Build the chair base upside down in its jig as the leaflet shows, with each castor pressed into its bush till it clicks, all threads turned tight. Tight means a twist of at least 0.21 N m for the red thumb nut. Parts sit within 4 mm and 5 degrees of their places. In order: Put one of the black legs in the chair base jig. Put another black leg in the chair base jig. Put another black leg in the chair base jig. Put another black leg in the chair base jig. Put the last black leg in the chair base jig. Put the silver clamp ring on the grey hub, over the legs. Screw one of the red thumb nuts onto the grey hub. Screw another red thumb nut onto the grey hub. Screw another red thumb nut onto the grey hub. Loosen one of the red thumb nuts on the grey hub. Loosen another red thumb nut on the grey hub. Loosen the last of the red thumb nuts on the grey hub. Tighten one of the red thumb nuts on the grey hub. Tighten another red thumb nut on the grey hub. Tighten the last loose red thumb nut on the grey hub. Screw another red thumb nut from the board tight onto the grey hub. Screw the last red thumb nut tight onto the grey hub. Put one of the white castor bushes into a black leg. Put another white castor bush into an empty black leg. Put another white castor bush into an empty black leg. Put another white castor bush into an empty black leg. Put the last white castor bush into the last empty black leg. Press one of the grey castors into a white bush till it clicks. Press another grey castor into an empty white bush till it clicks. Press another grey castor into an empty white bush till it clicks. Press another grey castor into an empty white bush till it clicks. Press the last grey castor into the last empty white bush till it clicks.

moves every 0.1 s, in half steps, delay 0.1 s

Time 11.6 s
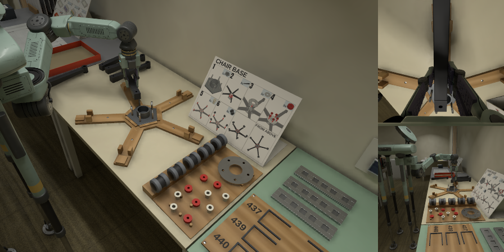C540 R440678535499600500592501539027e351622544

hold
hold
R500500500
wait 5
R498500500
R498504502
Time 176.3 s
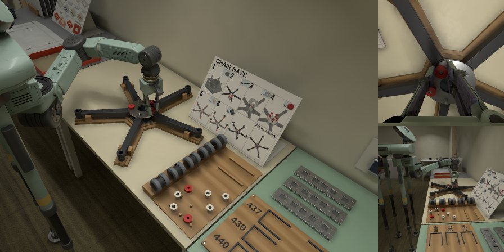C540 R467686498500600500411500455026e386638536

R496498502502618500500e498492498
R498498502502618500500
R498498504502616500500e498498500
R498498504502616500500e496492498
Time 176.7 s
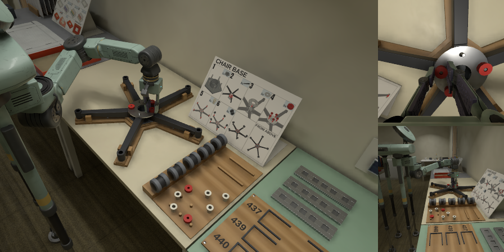C540 R467686497500600500404500527026e386639536

R498498504502616500500
R498498504500616500500e496498500
R498498504500616498500e494490499
R500498502500618498500
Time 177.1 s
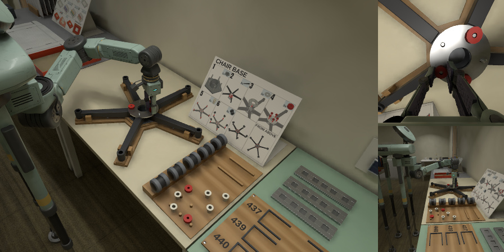C540 R467686498499600500454500589026e386639536

R500498502500610500500
R500498502500572500500
R500498502500528498500
hold
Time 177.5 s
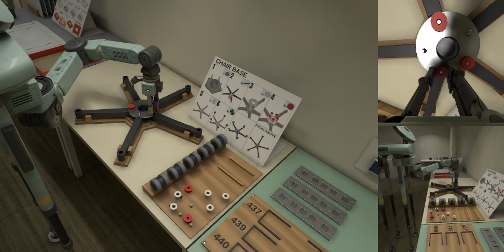C540 R467686498500600500526500597026e387641536

R500498502500500500500
hold
R500498502500492500510
R500498502500452500508
R500498502500410500500
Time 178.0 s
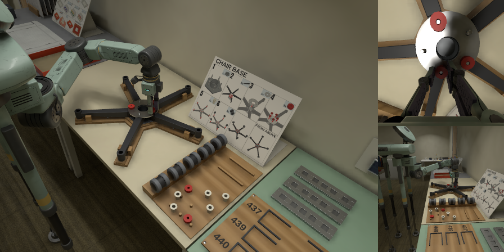C540 R467686498500600500525500597026e387642536

R500500500500388500500
R500500500500380500500
R500500500500382500500
R500500500500382498500
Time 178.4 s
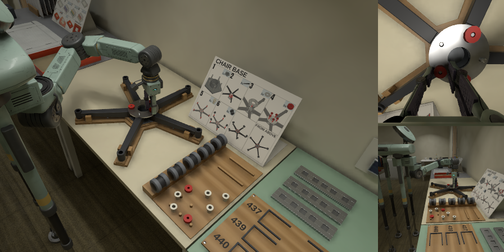C540 R467686498500600500446500584034e385636535

R500500498500382500500e491458489
R500500500500380500500
R500498500500382500500
R500500500500382498500e496492498
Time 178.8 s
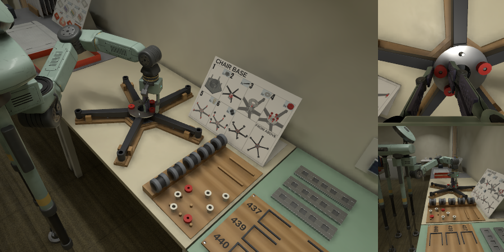C540 R467686498500600500401500516034e384628533

R500500500500384500500
R500500500500384500500e500510504
R500498500500382500500
R500500500500382498500e498506502
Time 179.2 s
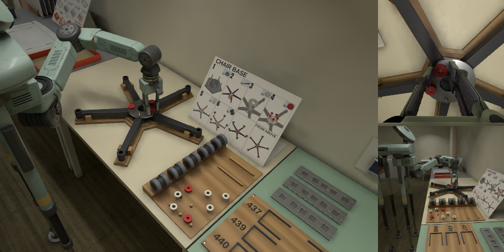C540 R467685498500600500421500438034e383625532

R500500500500382500500e500502500
R500502498500382500500e500500500
R500500500500382500500e500502500
R500498500500382500500
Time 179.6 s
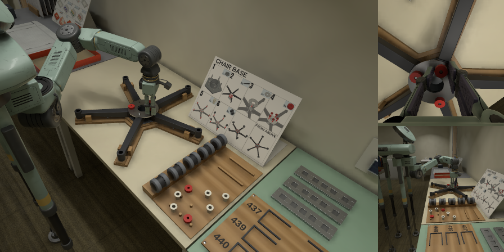C540 R467686498500600500493500400034e383626532

R500500500500382500500e500504502
R500500500500384500500e500502502
R500502500500380500500e501516506
R500500502500384500500e500500500
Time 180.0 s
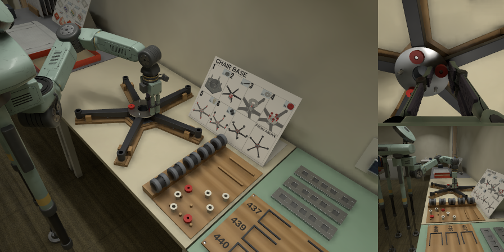C540 R467686498500600500570500428034e383626532

R500500500500382500500e500502500
R500498500500382500500e500498500
R500500500500380500500
R500500500500390500485e500500500
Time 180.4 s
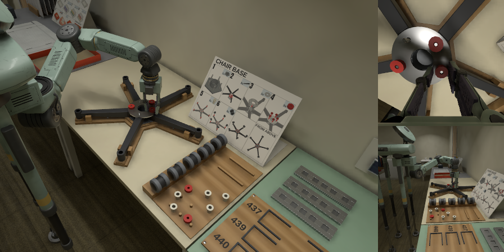C540 R467685498500600500600500504034e383626532

R500500500500432500500e503516506
R500502500500484500500
R500500500500544500500
R500500500500590500500
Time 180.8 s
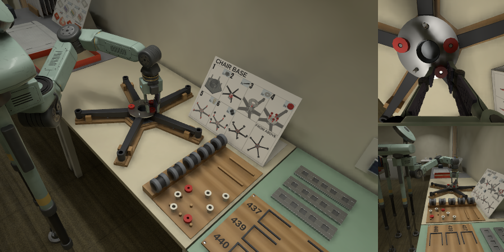C540 R467685498500600500592500539026e383627533

R498500500500614500500
R498500500500620500490e511542509
R498500500500620500500
R498500500500618500500
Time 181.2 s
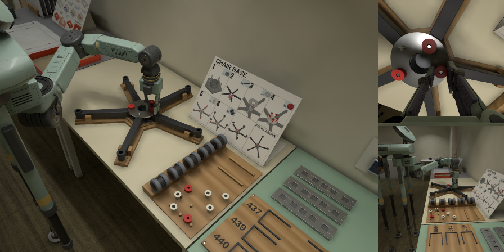C540 R467686498500600500592500462026e385633535

R498500500500616500500
R498500500500618500500e500502500
R498500500500616500500
R496500500500618500500e500502500
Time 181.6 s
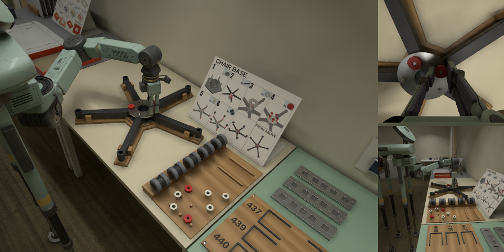C540 R467686498500600500535500406026e386638536

R496500500500618500500e494496501
R496500500500618500500
R496500500500618500500e496508502
R496500502500620500500e496494498
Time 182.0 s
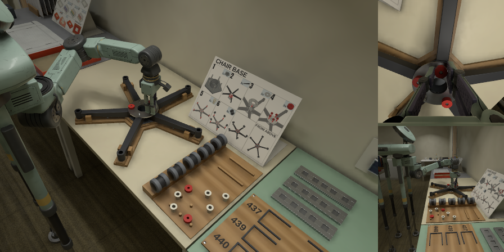C540 R467686498500600500453500412026e386639536

R496500502500616500500
R498500502500616500500e498508502
R498498502502620500500e498490498
R498498502502620500500
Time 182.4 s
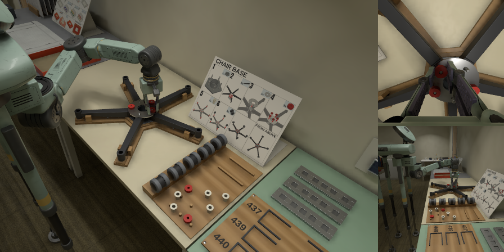C540 R467686498500600500403500474026e386639536

R498498502502620500500e500508502
R498498502500624500500e498492498
R498498502500624500500
R498498500502622500500e500508502
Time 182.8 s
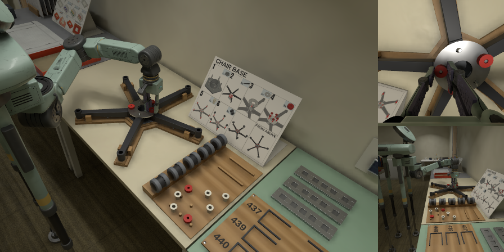C540 R467686498500600499416501554027e386639536

R496500500502622500500e498498500
R498500502502622502500
R500500504500620500500
R500500502500614500500
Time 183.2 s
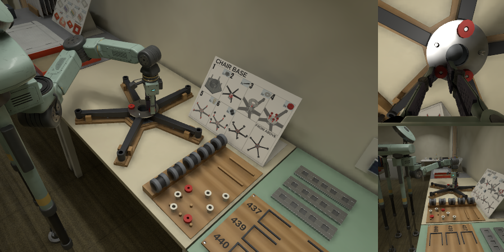C540 R467686498500600500483500599028e386639536

R498500502500574500500
hold
hold
R500500502502502500500
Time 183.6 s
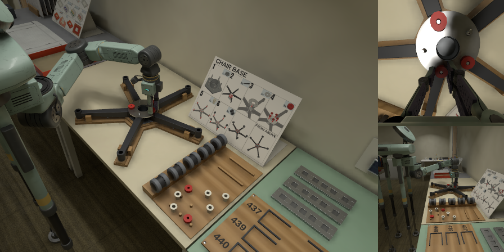C540 R467686498500600499526501597026e387644536

R500500502502494500510
R500500502502454500508e496478496
R500500502502412500500
R498498500500388500500
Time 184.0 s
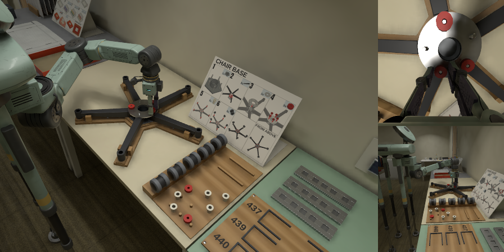C540 R467686498500600500506500600034e387642536

R500498500500382500500
R500500500500382500500
R500500500500384500500
R500500500500384498500
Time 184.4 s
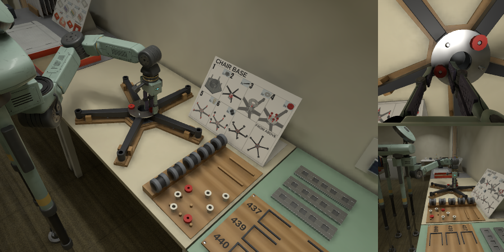C540 R467685498500600501430499571034e385635535

R500500500500382498500
R500500500498384500500
R500500500498382500500e495478494
R500500500500382500500e498490498
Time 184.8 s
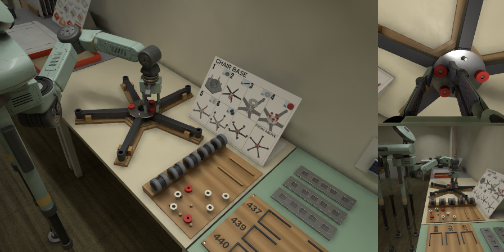C540 R467686498500600500400500497034e383628533

R500500500500382500500e498494498
R500500500500384500500e500504500
R500500500500384500500
R500500500500384500500e500504502
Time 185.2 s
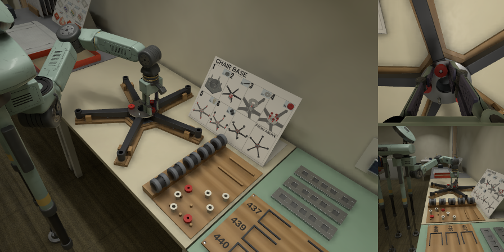C540 R467686498500600500429500430034e383626532

R500498500500382500500e500500500
R500500500500380500500e500506502
R500500500500380500500e500500500
R500500500500380500500e500498500
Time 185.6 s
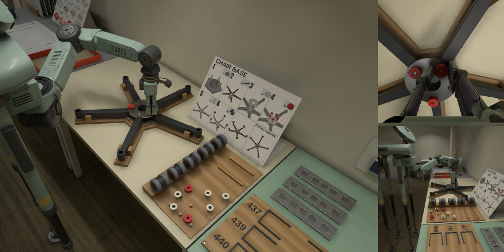C540 R467685498500600500515500401034e383626532

R500500500500384500500e502500500
R500500500500384500500e500490496
R500500500500382500500e500506502
R500500500500380500500e500500500
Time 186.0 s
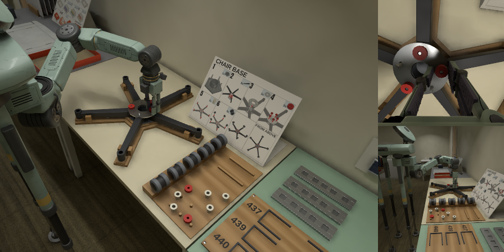C540 R467685498500600500583500444034e383626532

R500500500500380500500e500504502
R500500500500382500500e500496498
R500500498500392500485
R500500500500430500500
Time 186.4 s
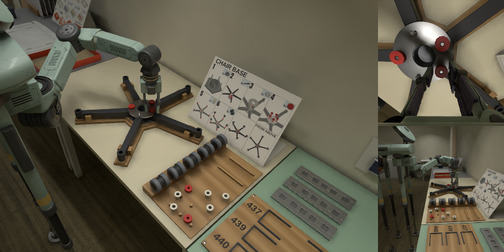C540 R467685498500600500599500514034e383626532

R500500500500482500500
R500500500500544500500e503522508
R500500500500592500500
R500500498500614500500
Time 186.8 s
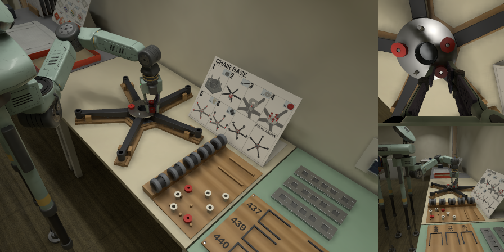C540 R467685498500600500597500524027e383625532

R500500498500622500500
R500500502502620500500
R500500500500622500500e509542511
R498502498500618500490
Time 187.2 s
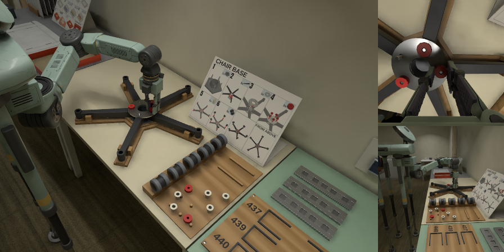C540 R467685498500600500584500446027e384632534

R496502498500624502490
R500502500500620500500e504514502
R498502500500622502500e500502500
R496500500500620500500
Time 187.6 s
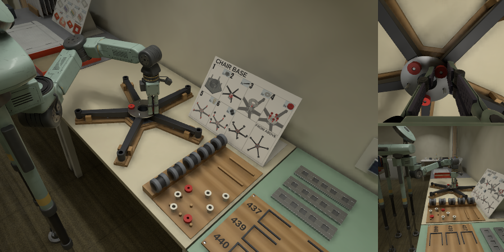C540 R467685498500600500515500401028e386638536

R498500500502620500500e500500500
R498500500500620502500e498494500
R496500500500622502500
R496500502500620500500e496494498
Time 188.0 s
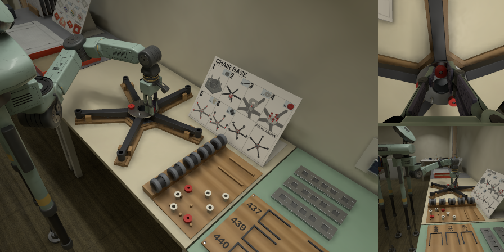C540 R467685498500600500438500422027e386638535

R498502500500620500500
R498500500502620502500e502506502
R498500502500620502500e500496500
R498500502500620502500e500490498
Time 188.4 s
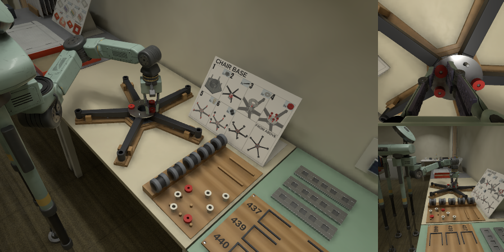C540 R467685498500600500400500495027e386639536

R496500500500618502500
R496500502502620502500e498498500
R498500504500622500500e500494498
R500500502500620500500
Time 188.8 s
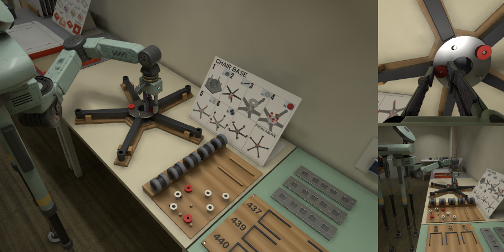C540 R467685498500600500422500563027e386639536

R496500502502622502500
R498500502502620500500
R500500502500610500500
R500500502500574500492
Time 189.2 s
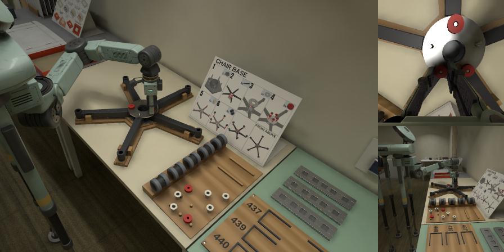C540 R467685498500600500494500600028e387642536

hold
hold
R498500502502502500490
hold
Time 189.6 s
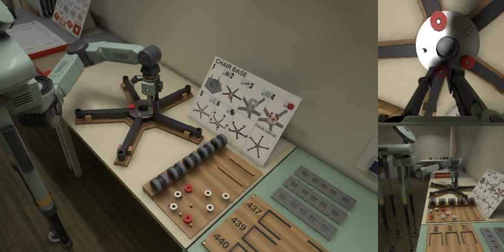C540 R467685498500600499526500597026e387645536

hold
R498500502500454502510
R500500502500408502508e483444494
R500500502500384500500e481426488
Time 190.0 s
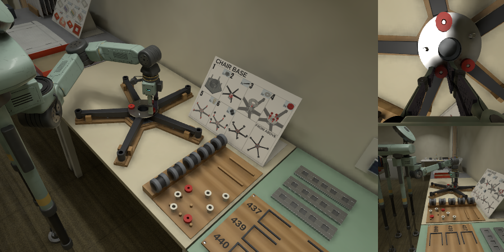C540 R467686498500600500506501600031e387644536

R500498500502382500500
R500500500500380500500
R500500500500382500500e497478494
R500500502500382498500
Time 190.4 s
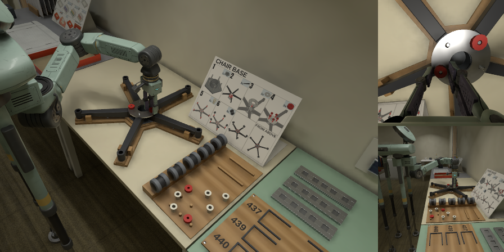C540 R467686498500600500430500571034e384632534

R500500500500384498500
R500500500500384500500
R500500500500382500500e497476492
R500500500500382500500e500500500
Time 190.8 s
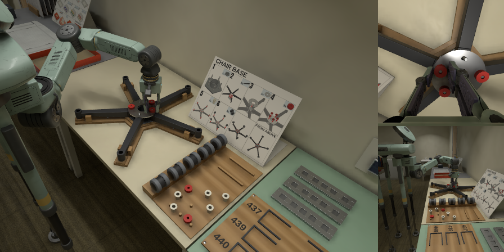C540 R467686498500600501400500496034e383626532

R500500500498382498500e498508502
R500500500500382498500e498500500
R500500500500382500500e500504502
R500500498500382500500
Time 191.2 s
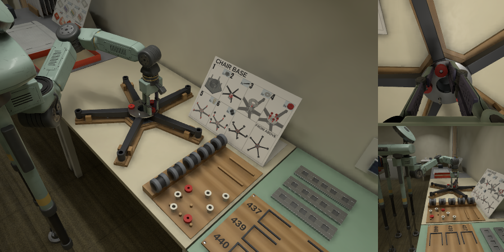C540 R467685498500600500436500423034e383626532

R500500500500384500500e502502500
R500498500500384500500e500500500
R500500500498382500500e503518506
R500500500500384500500
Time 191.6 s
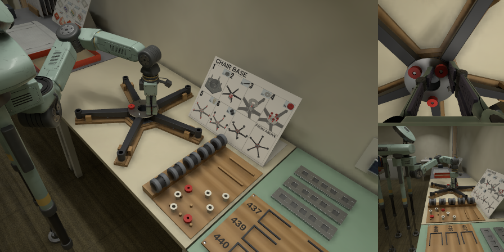C540 R467685498500600500504500400034e383626532

R500500500500380500500e500502500
R500500500500382500500e500502500
R500500500500380500500e500500500
R500500500500384500500e500502502
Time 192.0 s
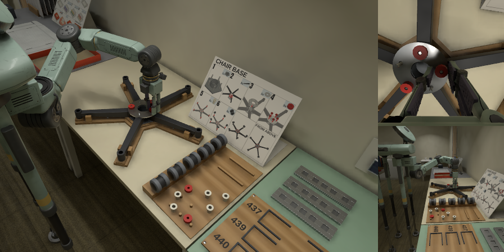C540 R467686498500600500583500445034e383626532

R500500500500384500500
R500502500500384500500e500504502
R500500500500390500466e500502500
R500500500500432500500
